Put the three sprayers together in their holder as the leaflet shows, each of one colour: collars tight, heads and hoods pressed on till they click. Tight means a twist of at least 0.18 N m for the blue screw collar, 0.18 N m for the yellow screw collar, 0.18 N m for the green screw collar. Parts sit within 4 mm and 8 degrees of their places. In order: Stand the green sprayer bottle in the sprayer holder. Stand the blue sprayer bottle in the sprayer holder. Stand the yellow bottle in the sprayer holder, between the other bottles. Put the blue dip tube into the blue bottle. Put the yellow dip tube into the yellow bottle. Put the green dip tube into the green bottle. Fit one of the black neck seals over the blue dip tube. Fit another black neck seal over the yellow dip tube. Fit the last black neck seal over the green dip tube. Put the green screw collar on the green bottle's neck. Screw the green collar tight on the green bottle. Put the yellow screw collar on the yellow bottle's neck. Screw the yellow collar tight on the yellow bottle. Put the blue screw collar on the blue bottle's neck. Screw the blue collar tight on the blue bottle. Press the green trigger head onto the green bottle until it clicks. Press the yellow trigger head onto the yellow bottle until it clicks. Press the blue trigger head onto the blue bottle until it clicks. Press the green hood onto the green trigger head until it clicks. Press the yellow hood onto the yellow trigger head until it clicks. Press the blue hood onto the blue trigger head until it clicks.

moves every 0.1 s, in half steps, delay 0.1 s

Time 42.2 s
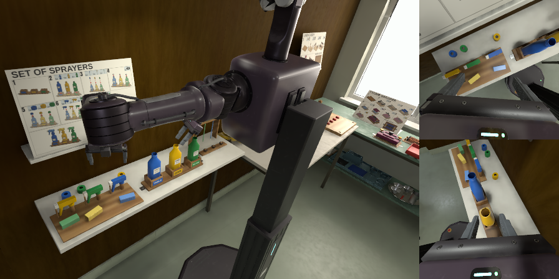C532 R489670518448582475456500590046e587582567 L423662446493596525596500526110e458568365

R551474590504516490500
R550480591504514493500e555472504
R548486593504512493500e550472502
R548488595502512491500e547478499
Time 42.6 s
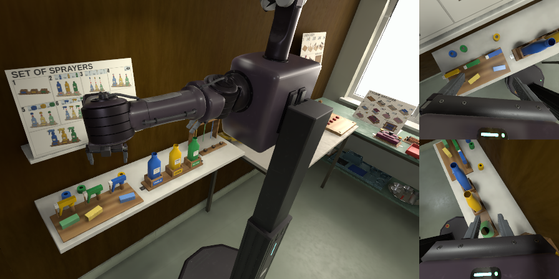C532 R498666536450585482465500594038e600575568 L423662446493596525596500526110e458568365

R548490595501512493500e541484497
R548492593501512493500e539486495
R548494595502514491500e531486496
R548498595502512491500e522488496
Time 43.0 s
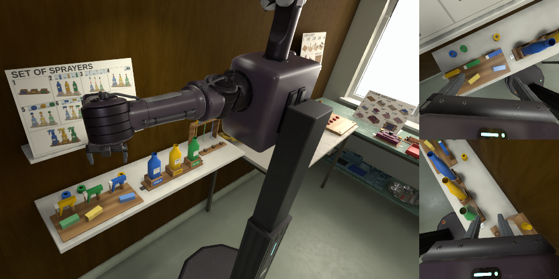C532 R509664560455588488475500597038e610572567 L423662446493597525596500526110e458568365

R547498594503512494500e518492498
R546500596503514494500
R547504594502514491500
R546504593501514490500
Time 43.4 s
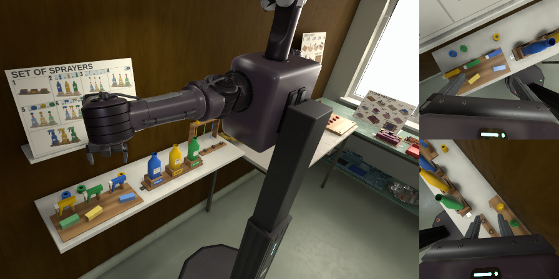C532 R518664578458590493484500599038e614570566 L423662446493597525596500526110e458568365

R546508593501516490500
R545516590501516490500
R541524583501516490500e471504508
R531528564501512493500e469504507
